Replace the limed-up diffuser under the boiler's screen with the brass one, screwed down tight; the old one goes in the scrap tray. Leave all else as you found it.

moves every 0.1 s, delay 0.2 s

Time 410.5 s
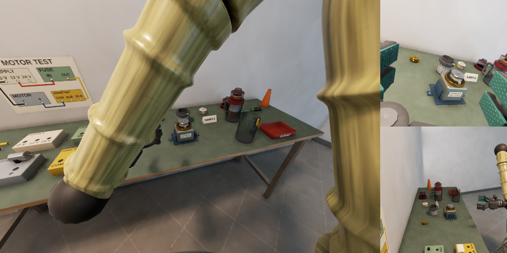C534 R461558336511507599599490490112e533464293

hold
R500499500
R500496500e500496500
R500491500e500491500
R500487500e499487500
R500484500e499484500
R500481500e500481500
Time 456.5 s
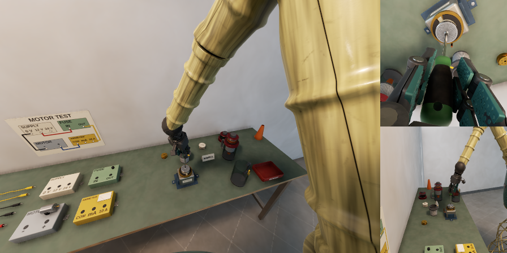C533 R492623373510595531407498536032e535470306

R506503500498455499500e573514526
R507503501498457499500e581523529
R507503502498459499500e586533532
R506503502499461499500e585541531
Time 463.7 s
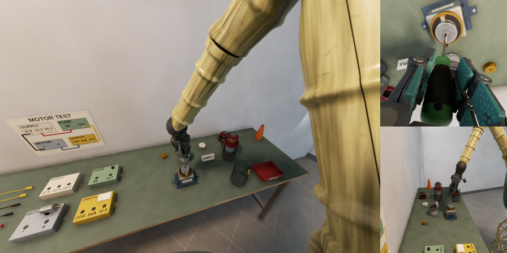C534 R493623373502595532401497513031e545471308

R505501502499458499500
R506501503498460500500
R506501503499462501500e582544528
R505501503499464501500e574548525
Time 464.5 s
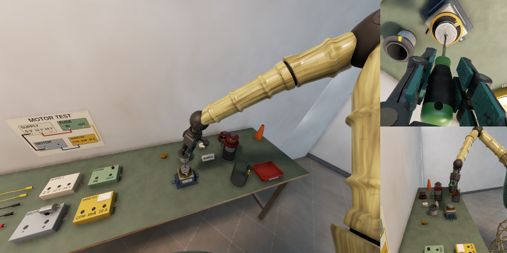C534 R497623374472595513452498412031e605501328

R500501506500462501500e524544516
R499501506500461500500e514541517
R497501506501459500500e505537518
R496501505501457500500e496531518
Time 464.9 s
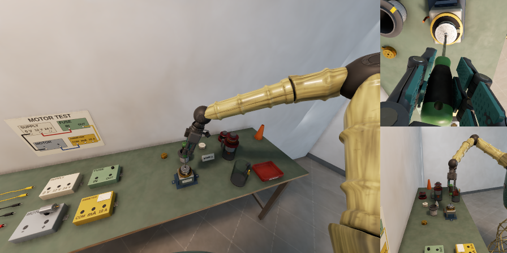C534 R498623377469595495508497400031e617522335

R495501505501456500500e489527519
R494501504501456500500e483523519
R493501503500455500500e478518519
R492501502500455500500e475515518
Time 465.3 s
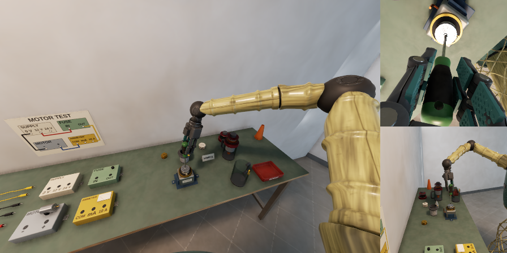C534 R496622380479595478568498427031e613534343

R492501501500455500500e473512517
R492501500500455501500e473510515
R492501499500455500500e473507513
R492501497500455500500e472505512
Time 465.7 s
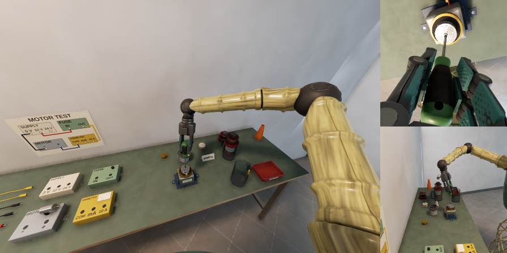C534 R494623381497595469599499487031e602539351

R493501496500455500500e476505510
R493501496500455500500e478503508
R494501495500455500500e481501506
R496499495500462500500e487499503
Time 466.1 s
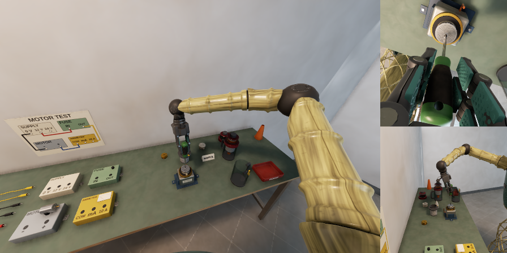C534 R491623380517595475585498553031e592541355

R498493497499480500500
R500489499499499500500
R501490502499515500500
R503495503500529500500e508497497
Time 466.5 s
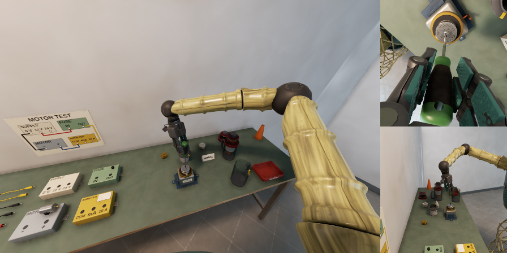C534 R490620379524595482564498577031e589539355

R505499504500542500500e517500495
R508500503500552500500e525500492
R509499501500556500500e530497489
R509499498500556500500e533493485
